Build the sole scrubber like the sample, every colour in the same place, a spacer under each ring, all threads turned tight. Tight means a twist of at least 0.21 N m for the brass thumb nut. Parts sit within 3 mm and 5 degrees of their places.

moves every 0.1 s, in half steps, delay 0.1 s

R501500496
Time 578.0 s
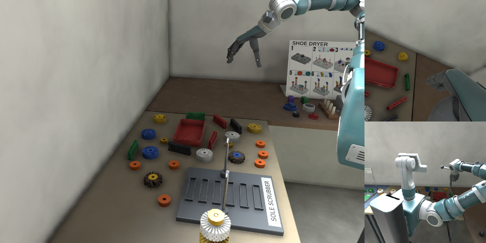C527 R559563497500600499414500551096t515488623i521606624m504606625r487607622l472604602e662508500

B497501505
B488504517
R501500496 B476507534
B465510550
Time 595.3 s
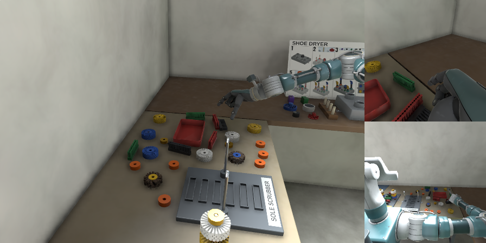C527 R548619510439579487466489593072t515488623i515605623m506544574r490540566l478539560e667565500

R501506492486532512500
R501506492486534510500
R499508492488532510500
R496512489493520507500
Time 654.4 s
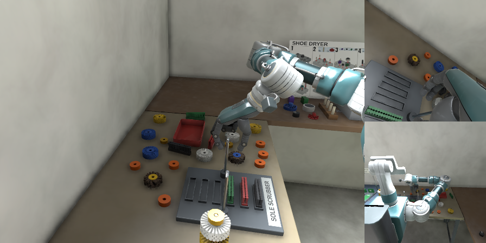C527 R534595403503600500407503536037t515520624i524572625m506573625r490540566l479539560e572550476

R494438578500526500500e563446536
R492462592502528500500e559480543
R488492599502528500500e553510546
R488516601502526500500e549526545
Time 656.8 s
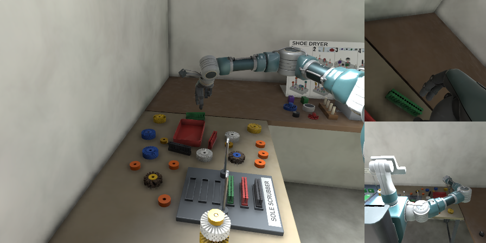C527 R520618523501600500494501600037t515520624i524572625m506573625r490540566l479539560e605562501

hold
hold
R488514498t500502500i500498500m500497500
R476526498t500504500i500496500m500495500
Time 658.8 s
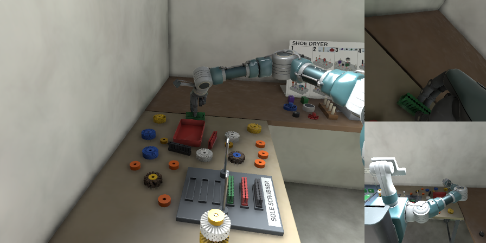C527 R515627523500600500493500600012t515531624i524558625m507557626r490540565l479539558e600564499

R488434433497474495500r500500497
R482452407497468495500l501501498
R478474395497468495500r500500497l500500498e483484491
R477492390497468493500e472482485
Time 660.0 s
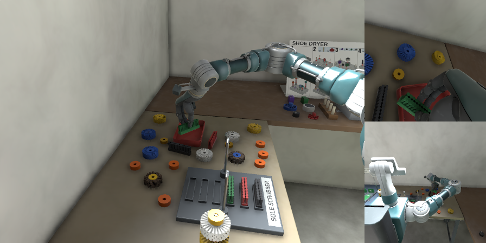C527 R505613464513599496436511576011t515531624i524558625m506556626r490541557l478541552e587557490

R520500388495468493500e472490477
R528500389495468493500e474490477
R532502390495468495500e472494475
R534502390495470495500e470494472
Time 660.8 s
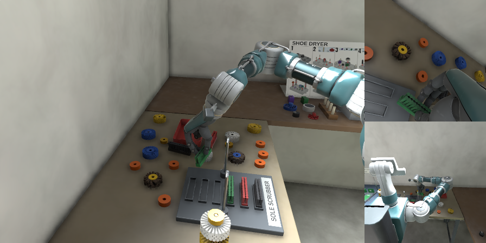C527 R516613417522598499410521539011t515531624i524558625m506556626r490542556l478542551e573554478

R532512398497472495500
R524522421496478497500e470504462
R515530450496486497500
R508522479498494498500
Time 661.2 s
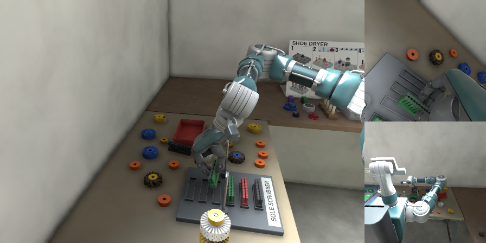C527 R523616396526597501405525518011t515531624i524558625m506556626r490542556l478542551e565555468

R503510492
Rt500514496r500501499
hold
hold
hold
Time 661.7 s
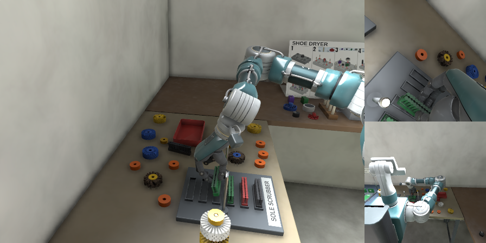C527 R524618394527596501405526517011t515531624i524558625m506556626r490543556l478542551e564556468

hold
R500500500
hold
Rm500490495
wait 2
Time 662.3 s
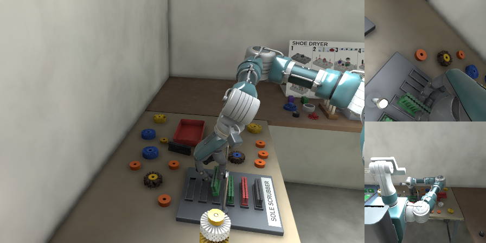C527 R523618395527596501405526517011t515531624i524558625m506556626r490543556l478542551e564556468

R505508495502492502500
R507514493503486505500
R505518495
R503518496502496502500
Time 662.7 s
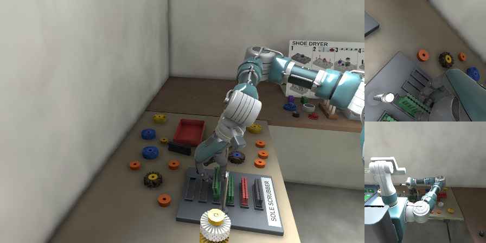C527 R524620394525597504404525512011t515531624i524557625m507556626r490543556l478542551e564556468

R500518498500498500500
R503514496
R501508494
R499504492
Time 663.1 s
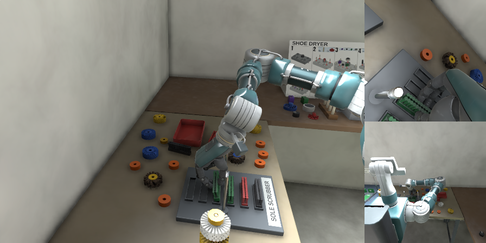C527 R524623394525597504404524510011t515531624i524557625m507556626r490543556l478542551e564558468

R501504494494502501500
R502504498489502502500
R500504500489500502500
R496504499495500503500
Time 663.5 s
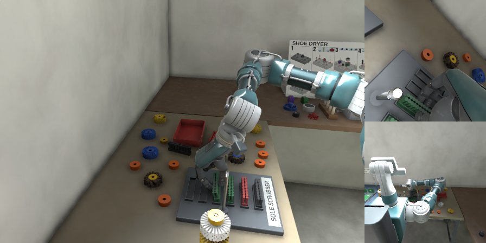C527 R524623394524597500403524510011t514531624i524557625m507556626r490543556l478542551e565560470

R498504500501500506500
R502504498502500513500
R508506499504500521500
R514508499505500527500e505494507
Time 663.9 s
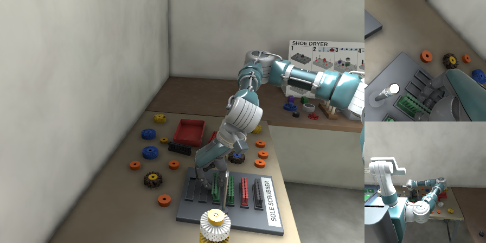C527 R524624394518598499402518510011t515530625i524557625m507556625r490543556l478542551e566560471

R514508499505500529500
R513506498503500527500
R509506497503500517500i499496498
hold
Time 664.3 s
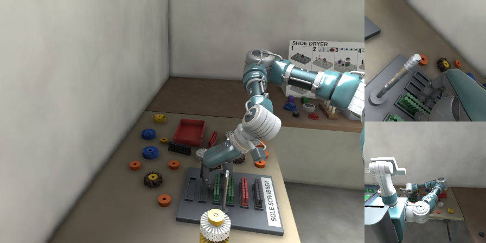C527 R525625394501600502400500510011t515530625i524557625m507556625r490543556l478542551e566560471

R502504498
hold
R500502498
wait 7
Rt501514496i500496499
R502502498500502500500t501507499i500498500m499496498
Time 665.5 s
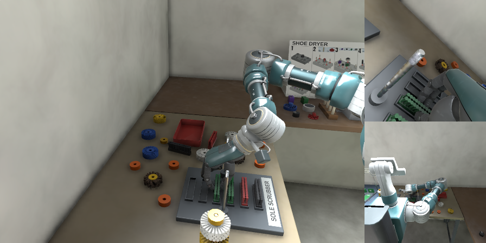C527 R526625394498600502401498510011t515530625i523557625m507556625r490543556l478542551e566560471

R502504498t500499500i499500500m500501500
R500504498500502500500i499501500
Rt500498500i500502500m500501500
Rt500498500i500503500m500502500
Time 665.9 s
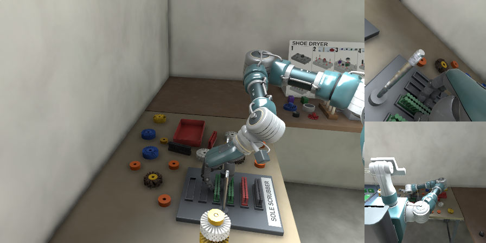C527 R525625394498600502401498511014t515528625i523558625m507557625r490543556l478542551e566560471

R500500498t500497500i500504500m500503500
R500494498t500496500i500506500m500509500r500499502l500500502
R500486498t500499500i501505500r500498506l500499504
R502474498t500502500i501504500r500499504l501497504
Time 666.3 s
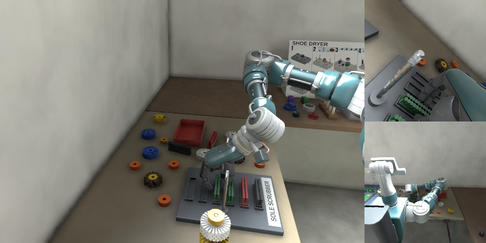C527 R525624394498600502401498511024t515524625i523564625m507563625r490542557l478542552e566559471

R502470498m499502500r500499507l501498505
R502478498l500500503
Rr500500504l500500503
Rr500500502
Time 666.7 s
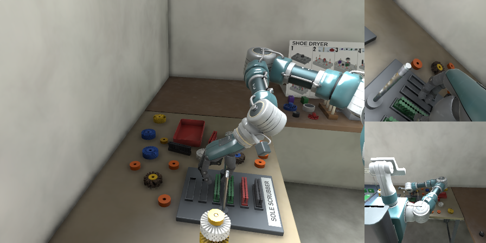C527 R525619394498600502401498511025t515527625i524566625m506567625r490540564l478539557e566557471

hold
R500498500500498500500t500498500i500502501m500502500l501500501
R494480509500488500500t500494500i500506501m500506500
R490458525500478500500i500506500
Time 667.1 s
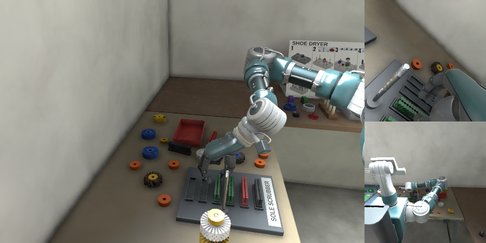C527 R525617395498600502400498508029t515525625i524569626m506569625r490540566l479539559e568557473

R485440536500468500500e552470550
R483432540500464500500
R478432543500462500500
R475436548500462498500
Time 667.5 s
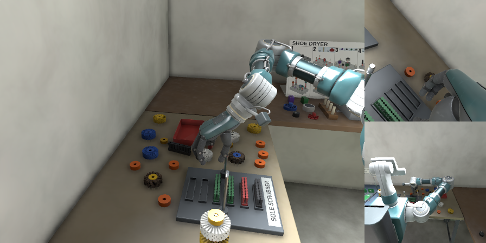C527 R521605402498600502401498487037t515521625i524573625m506573626r490540566l479539559e576552481

R474444556500462498500
R471456562498462500500
R468476567498462500500
R465496571500460500500
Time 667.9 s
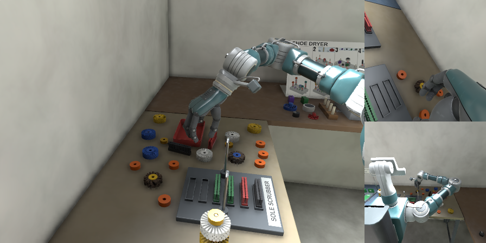C527 R514594417499600501410499457037t515521625i524573625m506573626r490540566l479539559e589553491

R465518571502460500500e521526518
R465530569500462500500e514526513
R468540565500462500500e505528507
R468544565502462500500
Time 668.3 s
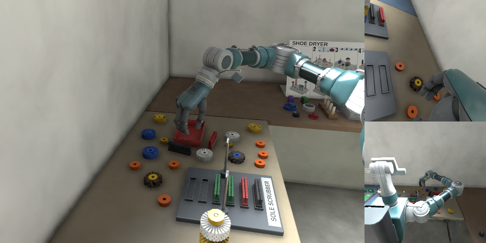C527 R506599432499600500425499434037t515521625i524573625m506573626r490540566l479539559e592559494

R470546564502462500500
R471548562500460500500
R471550560500460500500
R472552556500462500500
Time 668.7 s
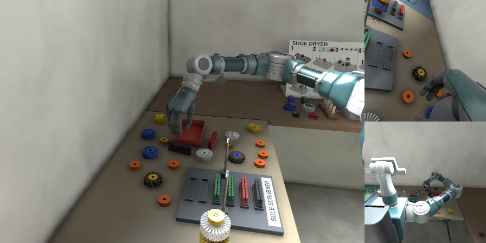C527 R500610446500600500446500416037t515521625i524573625m506573626r490540566l479539559e588566492

R475546548502472500500
R481536539502482500500
R490522523502490500500
hold
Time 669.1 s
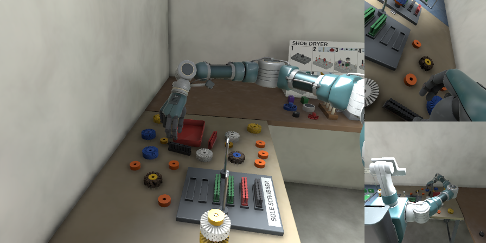C527 R495617454500600500459500409037t515521625i524573625m506573626r490540566l479539559e583570489

hold
hold
hold
R511514496t500506500i500497500m500497500
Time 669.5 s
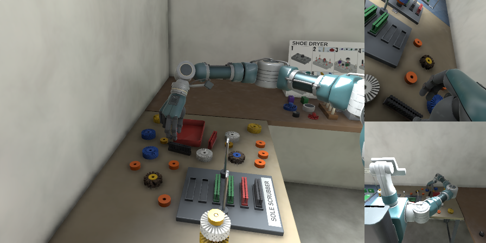C527 R495617454500600500460500408037t515521625i524573625m506573626r490540566l479539559e582571488

R522528492t500508500i500495500m500495500
R524538492t500508500i500495500m500495500e522506514
R517538495500502502500t500507500i500494500m500495500
R509536496t500505500i500494500m500495500
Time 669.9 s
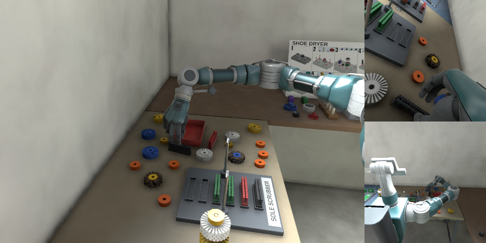C527 R499624453499600500460500409022t515530625i524567626m506567626r490540566l479539559e586572491

R505530497500500500500t500506500i500494500m500495500
R502520498t500506500i500494500m500494500
R502512498t500506500i500494500m500494500
Rt500504498i499498499m500499499
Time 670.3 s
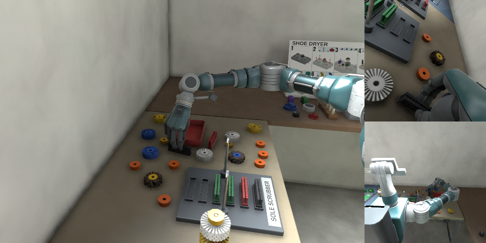C527 R499628453499600500460500409013t515534626i524562626m506562626r490540566l479539559e586574491

Rt501510496i499496498m500497498r500500499l500500499
Rt502516494i498494497m500495497r500500497l500500497
Rt502516494i499493497m500493497
R503500496500502500500r500500497l501500497
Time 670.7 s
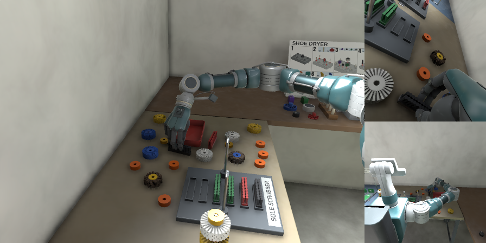C527 R499629453499600500460500409011t515535624i524561625m506562625r490540564l479539557e586575491

R504482487502514498500t501515495i499492498r500500497
R507460475505528495500l501501498
R511448463505536495500r500500497l500500498
R512450457505538495500
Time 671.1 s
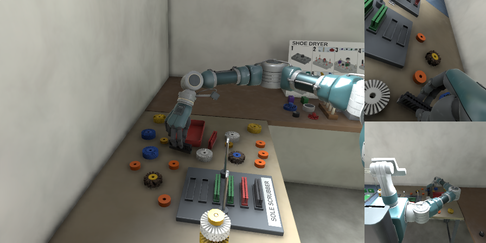C527 R500622449502600502445503417011t515535624i524561625m507562625r490540560l479540554e588570493

R515460452505538493500t502515495r500501497l500500498
R514466444505538493500
R517476440505538493500e491462492
R517482438505538493500r500501498l500501499
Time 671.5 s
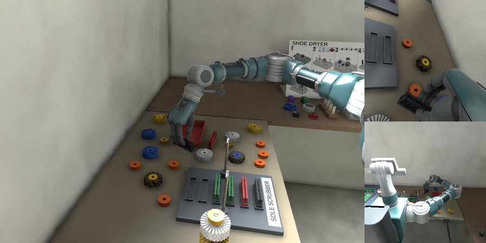C527 R504615438508600505425509435011t515535624i524561625m507562625r490541558l479540552e588563492

R517490438505538493500
R518494436505538495500
R518498436507538495500r499501499l500501499
R518500434507538493500
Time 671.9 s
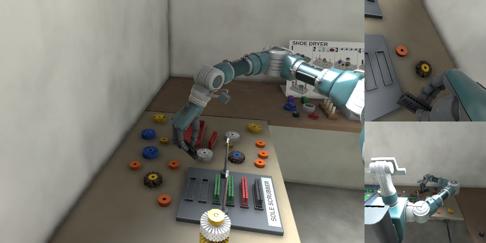C527 R507613427513599506412514455011t515535624i524561625m507562625r490542556l478541552e585559490

R518502436505540493500
R518502436505540493500
R519506436505538493500e457474454
R518508436505538495500
